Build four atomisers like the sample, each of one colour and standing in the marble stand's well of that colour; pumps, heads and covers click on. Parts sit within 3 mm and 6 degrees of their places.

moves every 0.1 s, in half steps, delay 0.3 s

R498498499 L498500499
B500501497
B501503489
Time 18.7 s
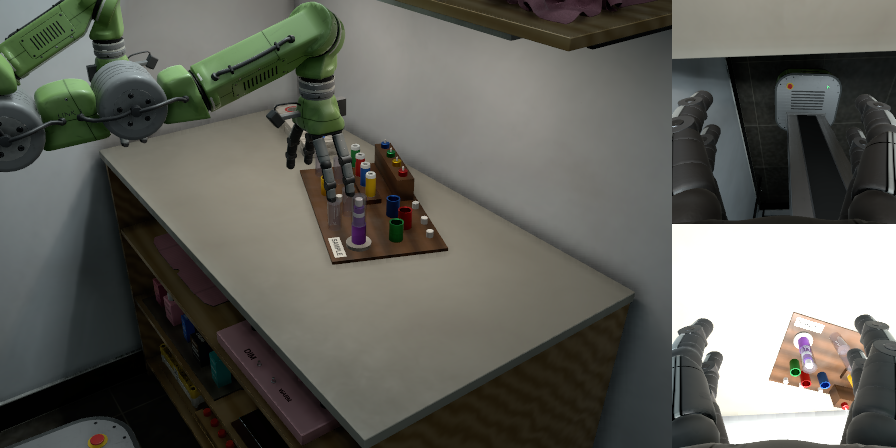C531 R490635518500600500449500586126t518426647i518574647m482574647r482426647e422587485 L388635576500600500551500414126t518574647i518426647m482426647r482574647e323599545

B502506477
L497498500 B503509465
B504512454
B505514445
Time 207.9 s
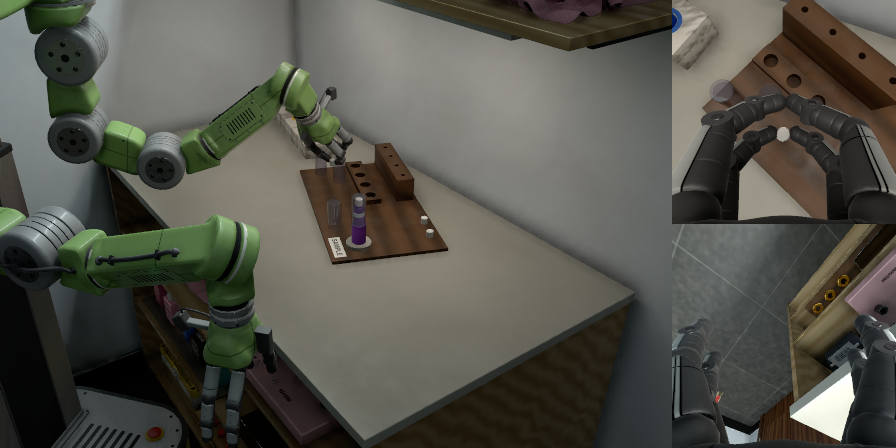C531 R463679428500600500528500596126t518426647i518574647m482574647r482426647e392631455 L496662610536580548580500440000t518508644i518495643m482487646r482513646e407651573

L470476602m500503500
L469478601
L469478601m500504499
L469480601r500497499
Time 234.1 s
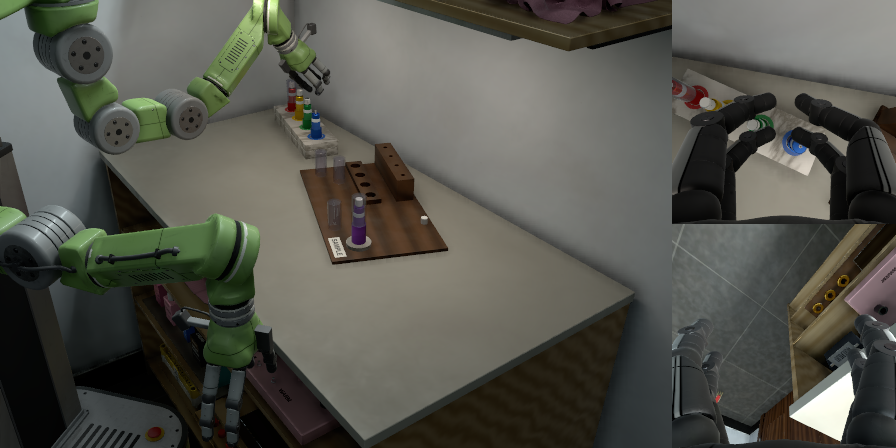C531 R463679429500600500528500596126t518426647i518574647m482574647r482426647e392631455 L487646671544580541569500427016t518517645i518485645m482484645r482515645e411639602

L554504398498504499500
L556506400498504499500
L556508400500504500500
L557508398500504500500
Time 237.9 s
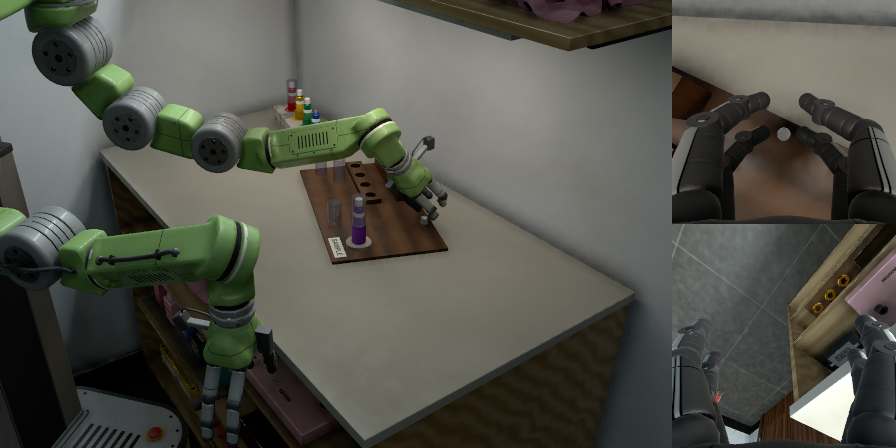C531 R463679428500600500528500596126t518426647i518574647m482574647r482426647e392631455 L547678567549580535558500419026t518521646i518479647m482479647r482521646e440635557

L497498500
hold
Lt500498500i500503500m500503500r500498501
Lt500495500i500505500m500506500r500496501
Li500505500
Lt500495500i500505500m500506500r500494500
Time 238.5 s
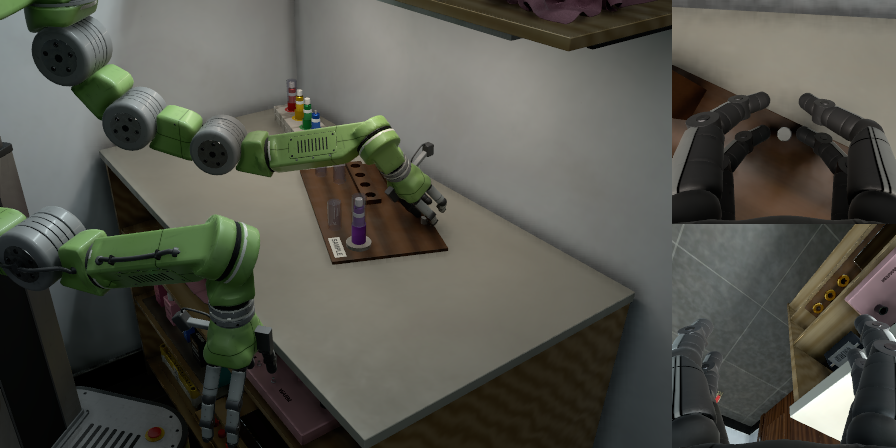C531 R463679428500600500528500596126t518426647i518574647m482574647r482426647e392631455 L547680567549580535558500419026t518521646i518479647m482479647r482521646e440637557

Lt500498500i500502499m500502499r500497499
Lt500496499i500506498m500506498r500493498
Lt500498500i500502500m500502500r500497500
Lt500498499i500504499m500505499r500495499
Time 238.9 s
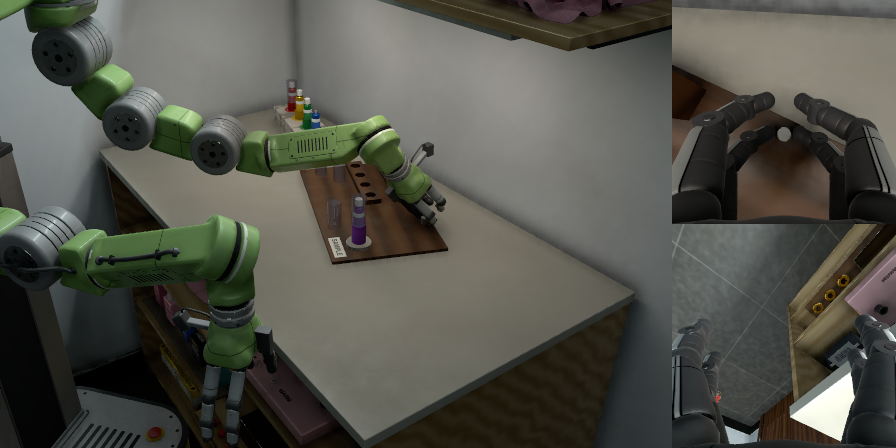C531 R463679428500600500528500596126t518426647i518574647m482574647r482426647e392631455 L547680567549580535558500418015t518516646i518484647m482484647r482517647e440637557

Lt500495498i500508497m500511496r500490496
Lt500491496i500514494m500517493r500484493
L498494499m500516493r500484493
L498476499i500507497
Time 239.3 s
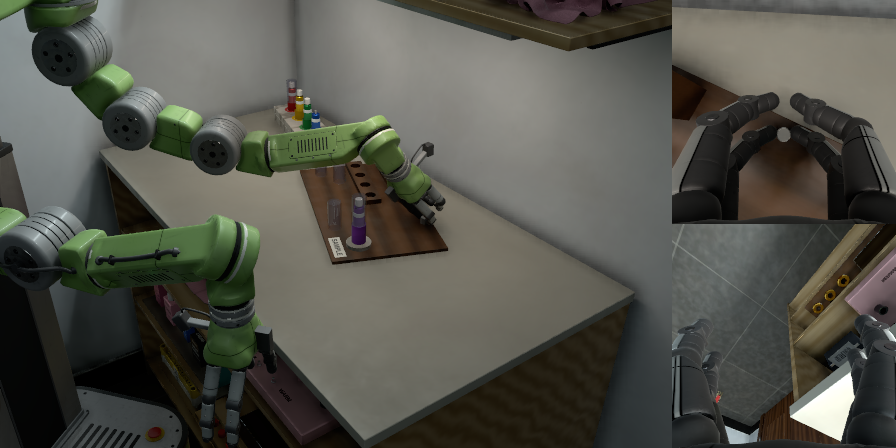C531 R463679428500600500528500596126t518426647i518574647m482574647r482426647e392631455 L547680567549580535558500418008t518512646i518489646m482486647r482514647e440637557

L494454505t500505503i500492504m500500501r500499501
L478442531
L459440559
L447450580500498500500r500497499
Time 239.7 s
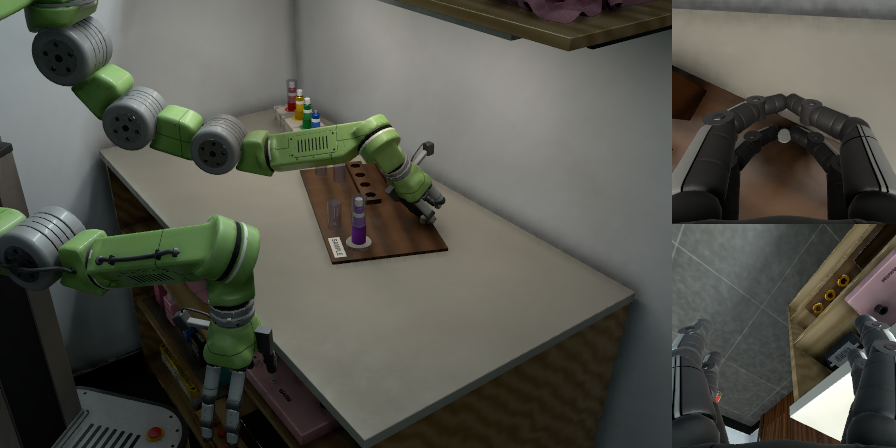C531 R464679428500600500528500596126t518426647i518574647m482574647r482426647e392631455 L547677567549580535558500418000t518508644i518495643m482488646r482513646e440636557

L440458590m500502499
L439466594
L439468594502498501500r500497499
L440472593m500503499
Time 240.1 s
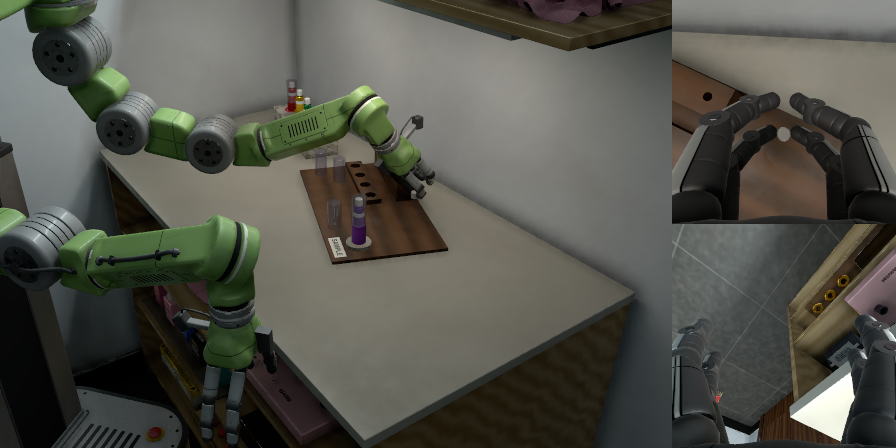C531 R463679428500600500528500596126t518426647i518574647m482574647r482426647e392631455 L540668576550580534558499418008t518512647i518488647m482486648r482514648e435638562

L439474591m500504498r500496498
L437474593502496501500
L436474595
L437476593
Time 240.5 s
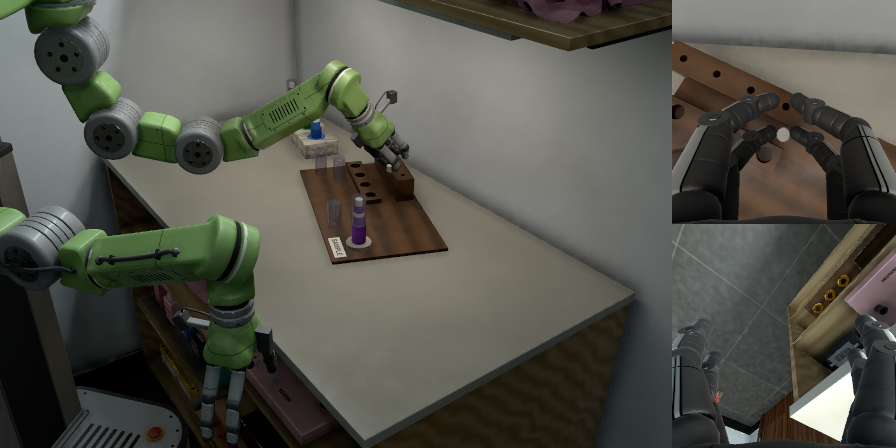C531 R463679428500600500528500596126t518426647i518574647m482574647r482426647e392631455 L527661597549580535558499419009t518513647i518488647m482486647r482514647e425643572

L439478591499498502500m500504499
L437478593m500505499r500496499
L437480593
L439480594m500505498r500495498
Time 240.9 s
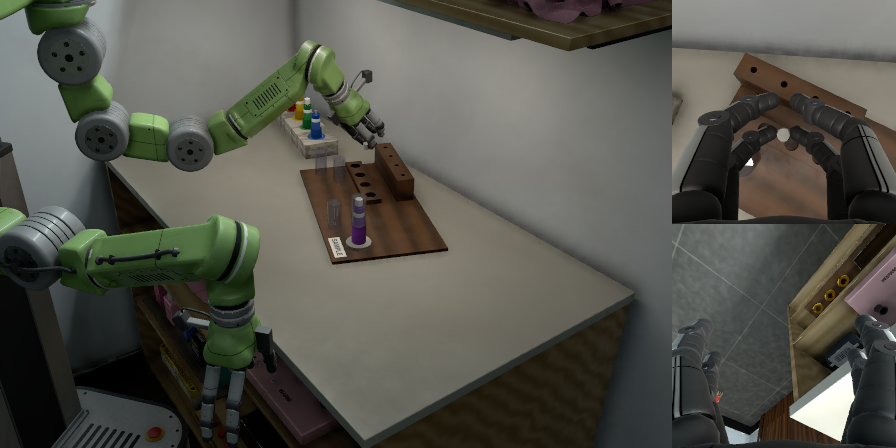C531 R463679428500600500528500596126t518426647i518574647m482574647r482426647e392631455 L514656617549580536560500420009t518513647i518488647m482486647r482513647e418645579

L439482591502498501500m500505498
L437482593
L437486593500498500500
L437490593m500506498r500494498
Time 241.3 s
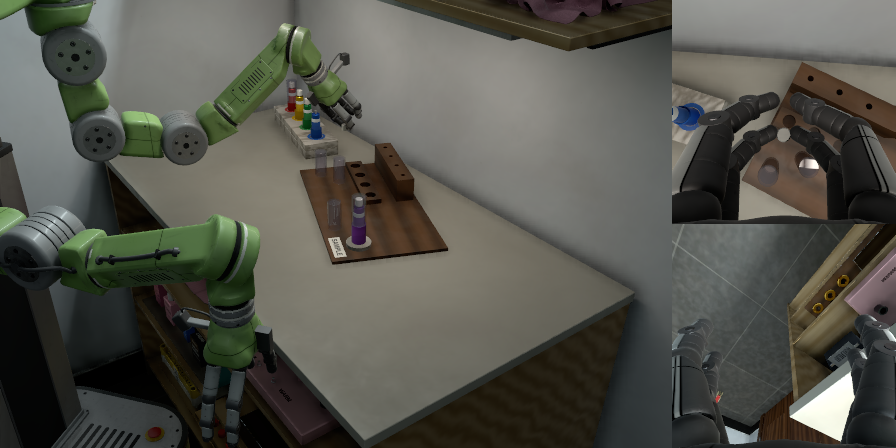C531 R463679428500600500528500596126t518426647i518574647m482574647r482426647e392631455 L504653633548580536560500420009t518513647i518488647m482486647r482514647e414645585

L440494590500498500500
L450502572
L464510550
L481508523503498500500
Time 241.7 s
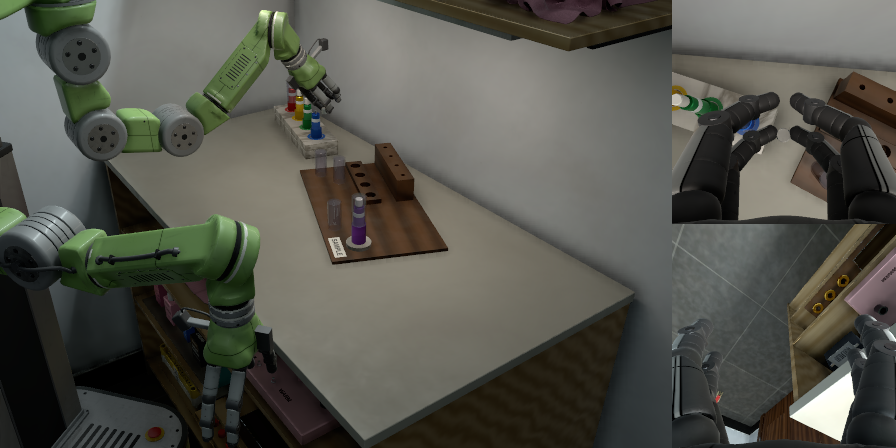C531 R463679429500600500528500596126t518426647i518574647m482574647r482426647e392631455 L490650655548580536561500421009t518513647i518488647m482487647r482513647e409643595

L493502507
Lm500507498r500493498
hold
hold
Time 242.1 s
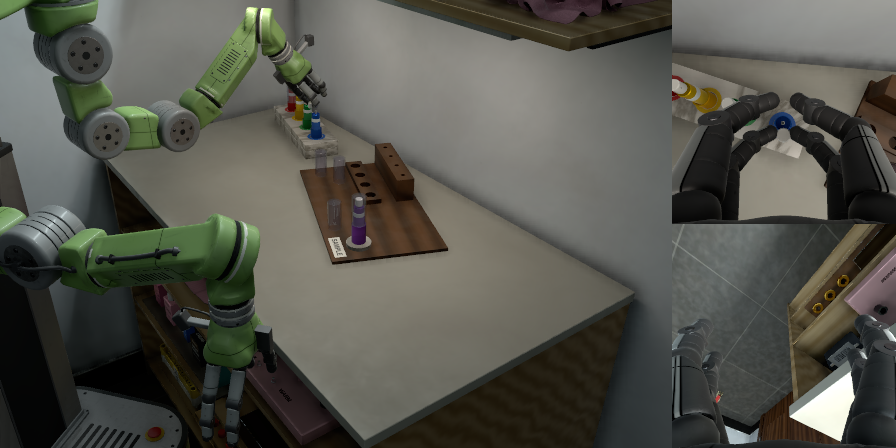C531 R463679429500600500528500596126t518426647i518574647m482574647r482426647e392631455 L484651664548580537561500421009t518513647i518488647m482487647r482513647e406644598

hold
hold
L498496496m500507497
Lr500492498
Lm500508497
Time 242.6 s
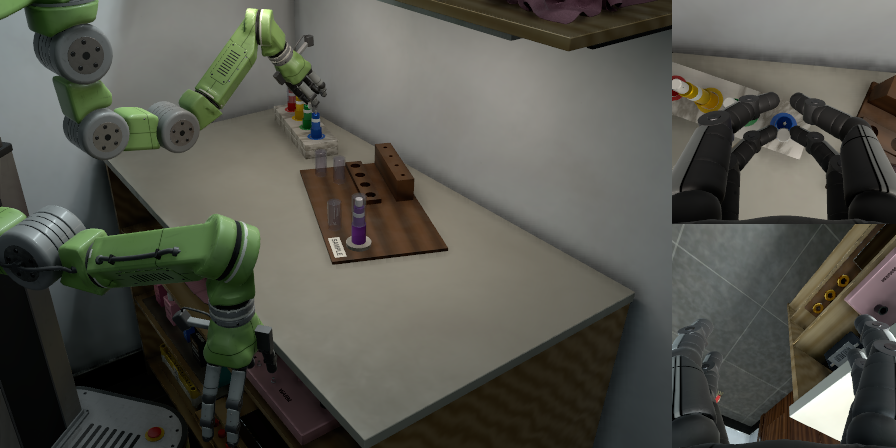C531 R463679429500600500528500596126t518426647i518574647m482574647r482426647e392631455 L484652664547580537562500421009t518513647i518488647m482487647r482513647e406644598

hold
Lr500492497
hold
L503498502
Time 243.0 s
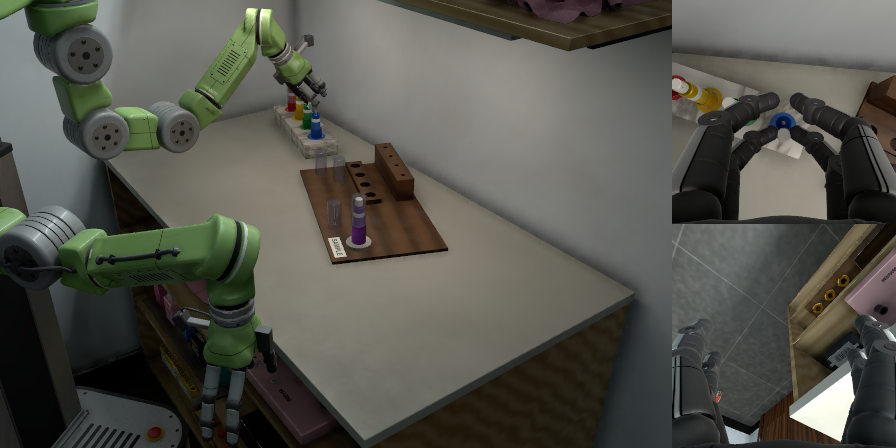C531 R463679429500600500528500596126t518426647i518574647m482574647r482426647e392631455 L484651664547580537562500421009t518513647i518488647m482487647r482513647e406644598

L510500510r500491496
L513502512
L509504509
L503506502500500500500
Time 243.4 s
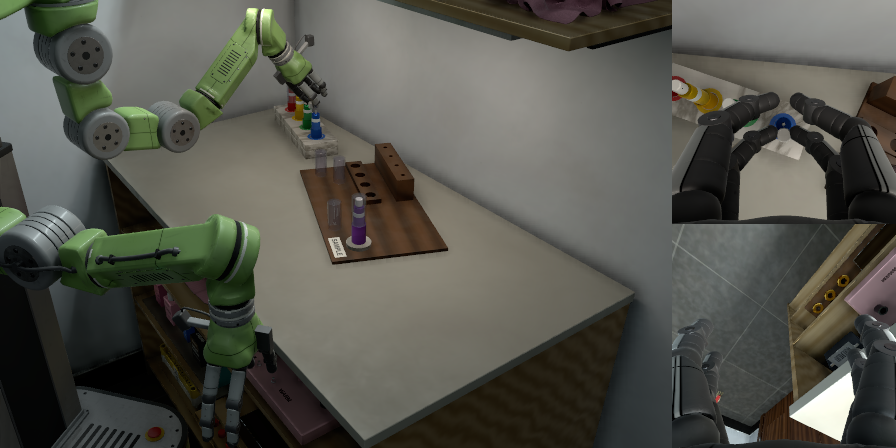C531 R463679429500600500528500596126t518426647i518574647m482574647r482426647e392631455 L485651664547580537562500421009t518513647i518488647m482487647r482513647e407644598

L498512499
L498512499
hold
Lm500509497
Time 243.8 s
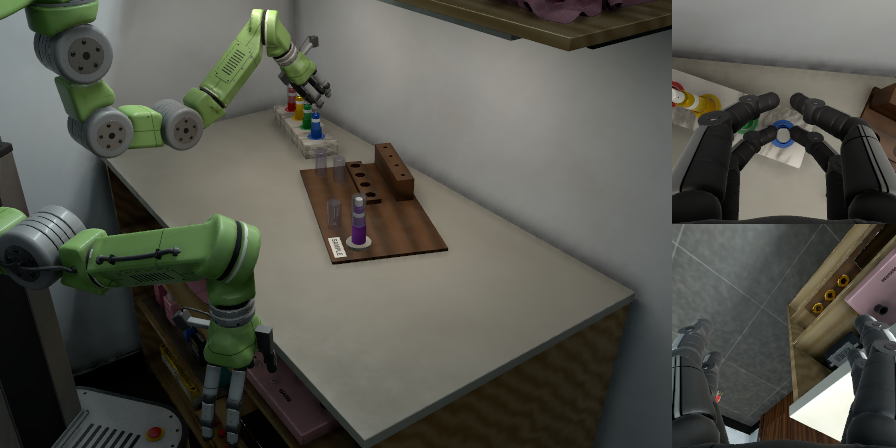C531 R464679429500600500528500596126t518426647i518574647m482574647r482426647e392631455 L487653666547580537562500421009t518513647i518488647m482487647r482513647e408643599

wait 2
Lm500492500r500508500
Lm500487500r500513500
Lm500487499r500513499
Lm500494500r500506500
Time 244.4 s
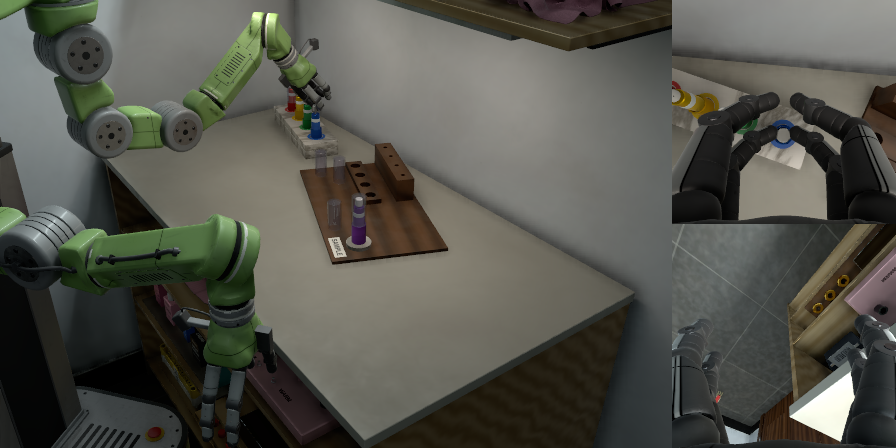C531 R463679429500600500528500596126t518426647i518574647m482574647r482426647e392631455 L487654666547580537562500421009t518513647i518488647m482487647r482513647e408644599

Lm500502500r500498500
Lm500505501r500495501
hold
Lm500503500r500497500
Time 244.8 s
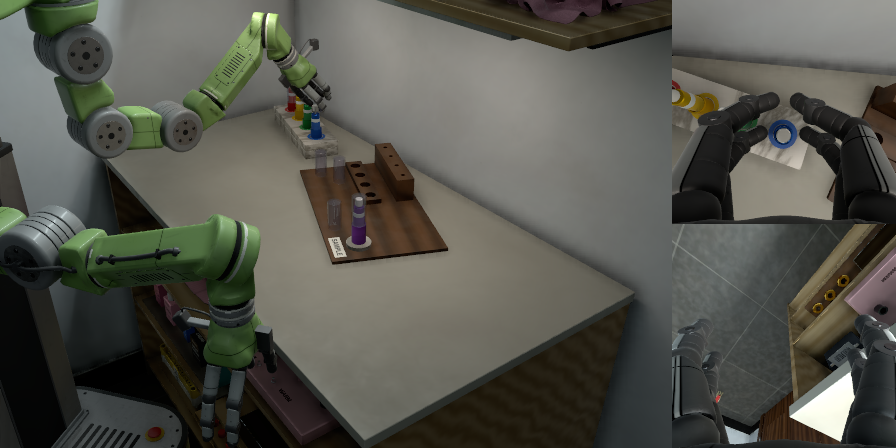C531 R463679429500600500528500596126t518426647i518574647m482574647r482426647e392631455 L487655666547580537562500421009t518513647i518488647m482475646r482525646e408644599

hold
hold
L495498496
hold
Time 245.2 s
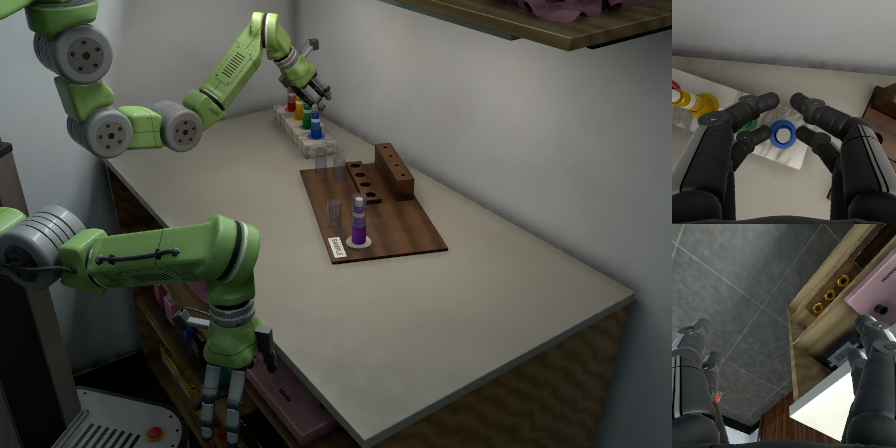C531 R463679429500600500528500596126t518426647i518574647m482574647r482426647e392631455 L487654666547580537562500421009t518513647i518488647m482480647r482520647e408644599

L495498496
L497498498
hold
hold
Lm500518495r500482495
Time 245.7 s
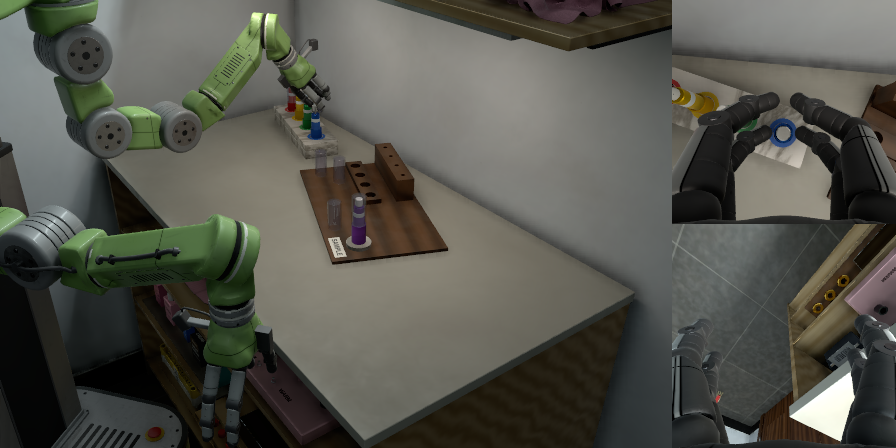C531 R463679429500600500528500596126t518426647i518574647m482574647r482426647e392631455 L486655666547580537562500421009t518513647i518488647m482480647r482520647e408644599

Lm500522491r500478491
Lm500522490r500478490
Lm500521489r500479489
Lm500521489r500479489
hold
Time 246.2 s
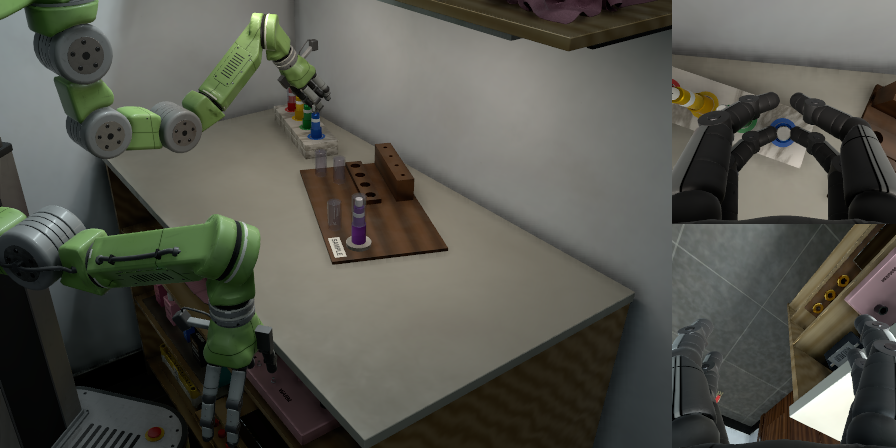C531 R463679429500600500528500596126t518426647i518574647m482574647r482426647e392631455 L486655666547580537562500421009t518513647i518488647m482487645r482513645e408645598

hold
hold
hold
Lr500479489
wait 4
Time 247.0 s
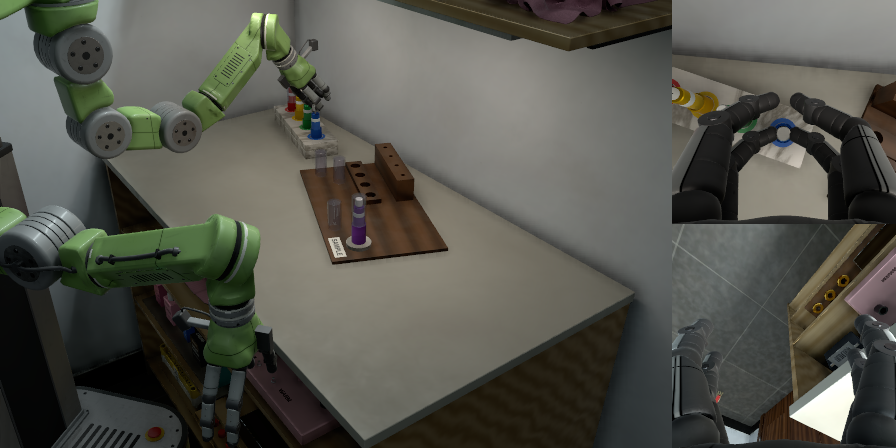C531 R463679429500600500528500596126t518426647i518574647m482574647r482426647e392631455 L486655666547580537562500421009t518513647i518488647m482487645r482512645e408645598

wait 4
L498504499
L498512499
L498520499
L497524498
L497526500
L498524499
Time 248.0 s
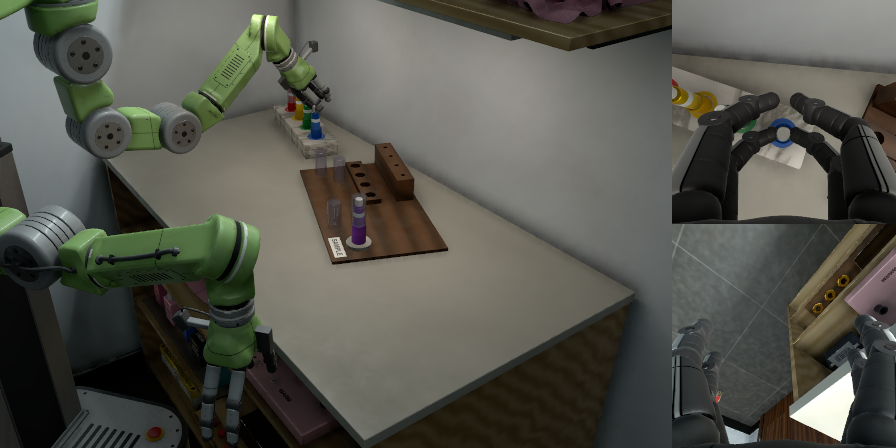C531 R463679428500600500528500596126t518426647i518574647m482574647r482426647e392631455 L486656666547580537562500421009t518513647i518488647m482487645r482512644e407645598

hold
hold
L499514502
L499504502
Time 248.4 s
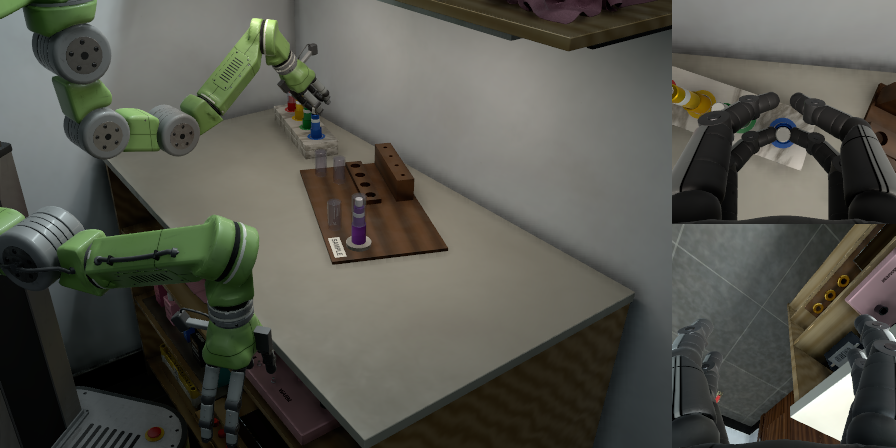C531 R463679428500600500528500596126t518426647i518574647m482574647r482426647e392631455 L486657666548579538562500421009t518513647i518488647m482487644r482512643e407646598

L499498502
L497492500
L497492500
hold
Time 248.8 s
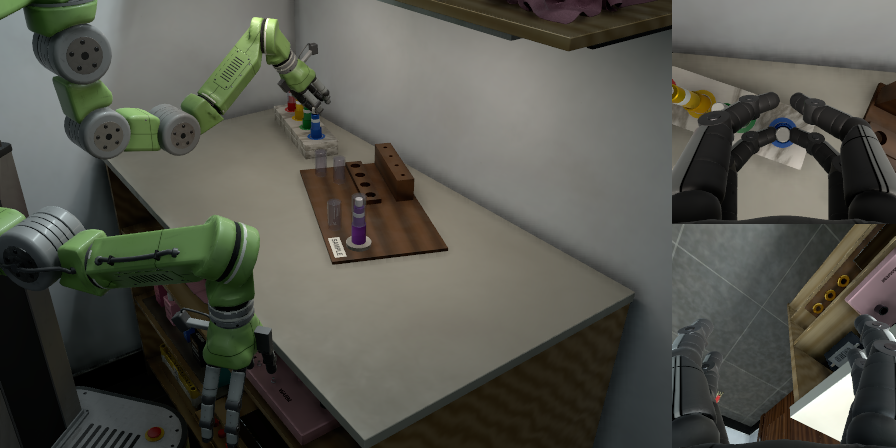C531 R463679428500600500528500596126t518426647i518574647m482574647r482426647e393631455 L486657666547580537562500421009t518513647i518488647m482487644r482512643e407646598

hold
L497496498
hold
hold
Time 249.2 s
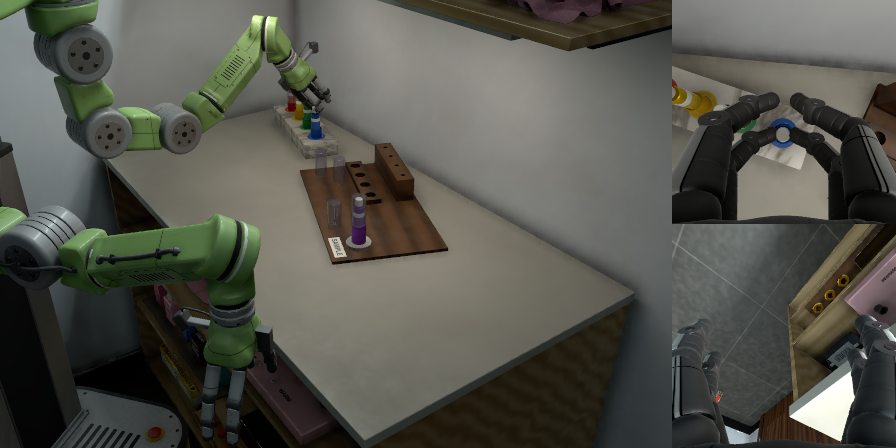C531 R463679429500600500528500596126t518426647i518574647m482574647r482426647e392631455 L486656666547580537562500421009t518513647i518488647m482487644r482512644e407645598

Lt500510500i500489500m500487500r500512499
Lm500489498r500510497
Lm500490497r500510497
Lm500491500r500510501
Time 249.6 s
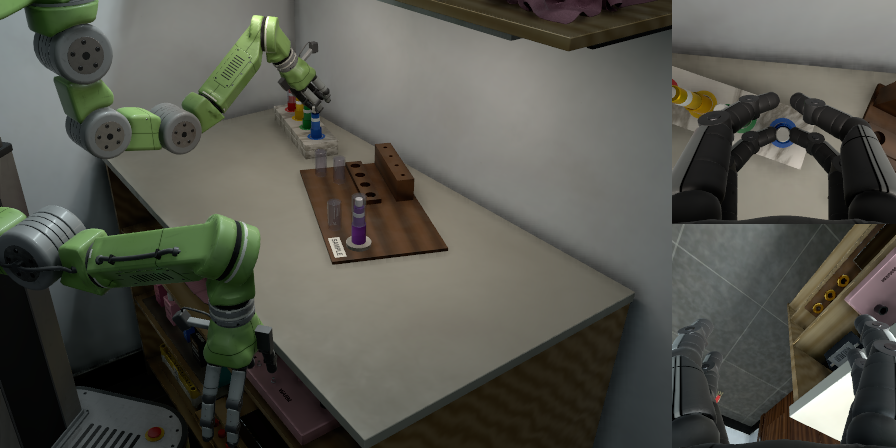C531 R463679429500600500528500596126t518426647i518574647m482574647r482426647e392631455 L486656666547580537562500421009t518513647i518488647m482487644r482512644e407645598

Lm500498503r500504504
Lm500500504r500500504
Lm500503503r500498503
Lr500498502
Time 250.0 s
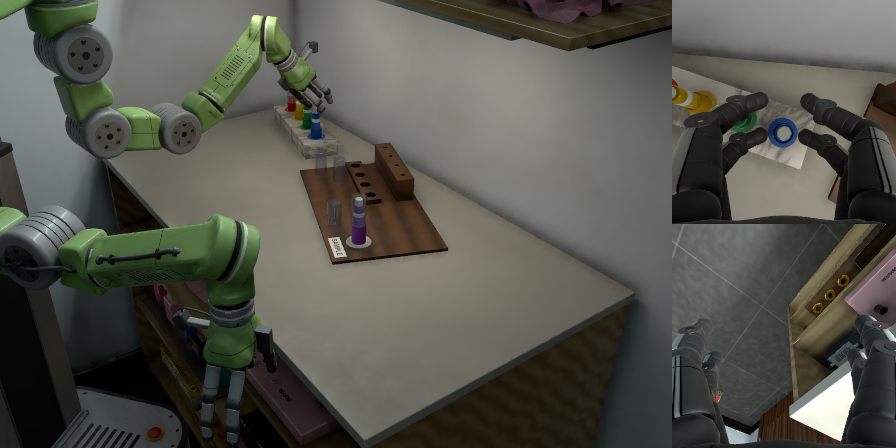C531 R463679429500600500528500596126t518426647i518574647m482574647r482426647e392631455 L486656666547580537562500421029t518522647i518477647m482475643r482524642e407645598

hold
hold
hold
L498478499t500505500i500495500m500495500r500505500
L497458493
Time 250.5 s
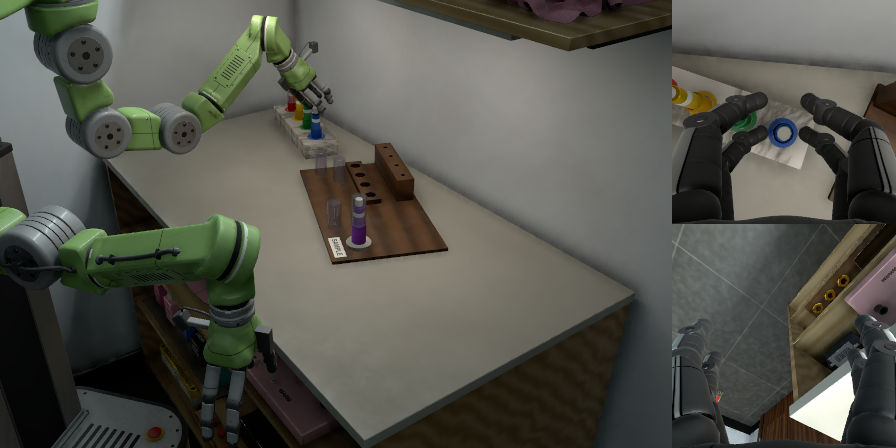C531 R463679429500600500528500596126t518426647i518574647m482574647r482426647e392631455 L486656666547580537562500421029t518523647i518477647m482477646r482523646e407645598

L501448468500502500500
L503460438500504500500t500502500
L507482411500506500500
L507508401498508499500
L508526400498508499500
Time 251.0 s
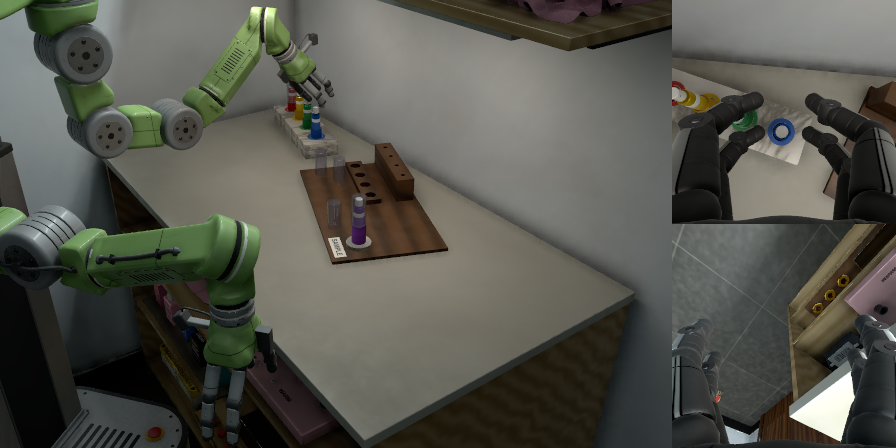C531 R463679429500600500528500596126t518426647i518574647m482574647r482426647e392631455 L487649662547580537561500421039t518527647i518472647m482472646r482528646e408642597

L508534404500506500500
L507542406499506502500
L506548413499506502500
L505548435498506499500
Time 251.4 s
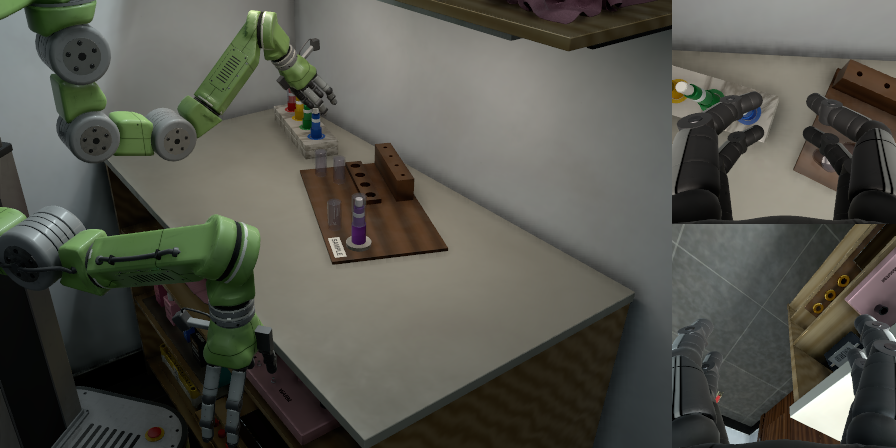C531 R463679428500600500528500596126t518426647i518574647m482574647r482426647e392631455 L488650645550580535558500418040t518528647i518472647m482472646r482528646e406646589

L502540460
L499526482
hold
hold
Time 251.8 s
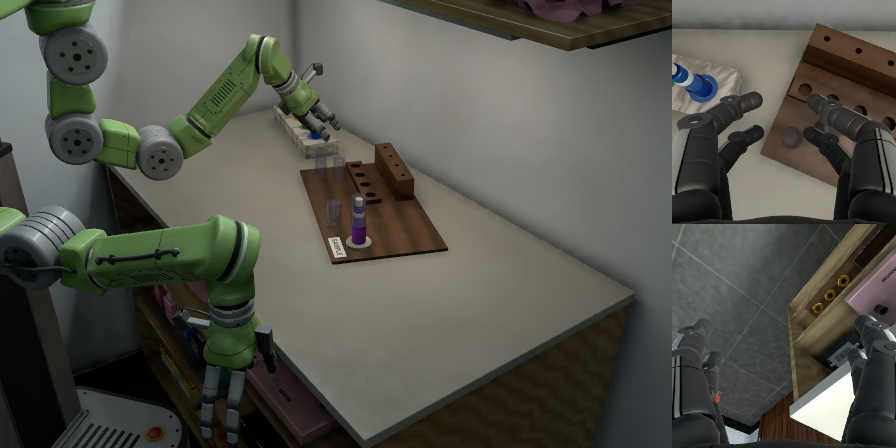C531 R463679428500600500528500596126t518426647i518574647m482574647r482426647e392631455 L490659628551580533554500416040t518528647i518472647m482472646r482528646e401653580

hold
L497508500
L497516500
L497522500
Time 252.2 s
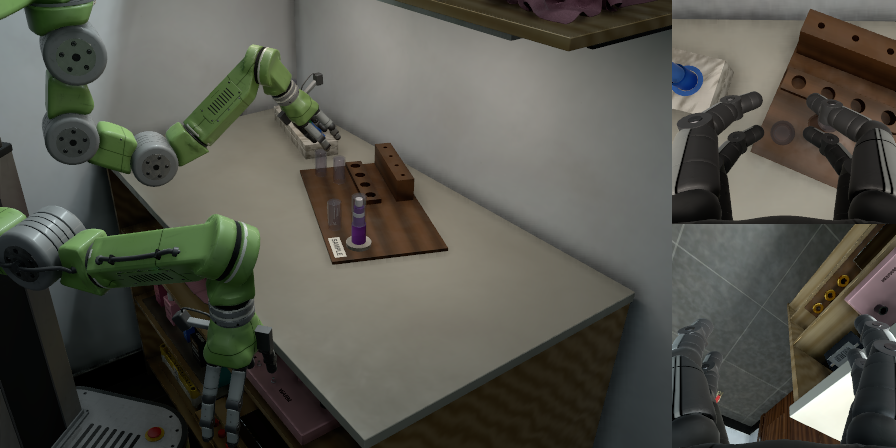C531 R463679428500600500528500596126t518426647i518574647m482574647r482426647e392631455 L490663626551580532554500416040t518528647i518472647m482472646r482528646e399654579

L500522500
L498522499
L498516499502500501500
L497508500
